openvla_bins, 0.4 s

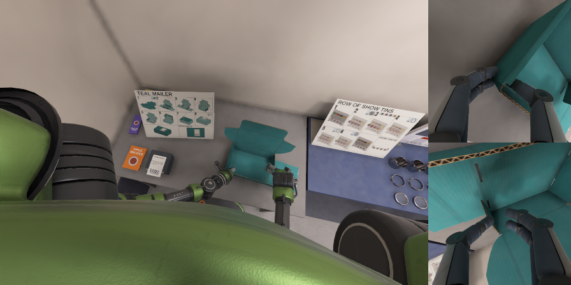R 311 136 931, -14 -21 97, -90 -38 -22, 20, tips 0 -19 145, 12 18 147, -12 18 147. L 68 158 971, 16 -6 99, 89 -42 -17, 10, tips 0 14 142, 12 -10 145, -12 -16 145. Base. Camera 1002, 0 -39 -92

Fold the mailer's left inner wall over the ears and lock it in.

72 98 119 121 66 120 42 128 127 128 128 128 128 128 128 128 128 128 128 128 128 128 0 128 128 128 128 128 128 128 128 128 128 128 128
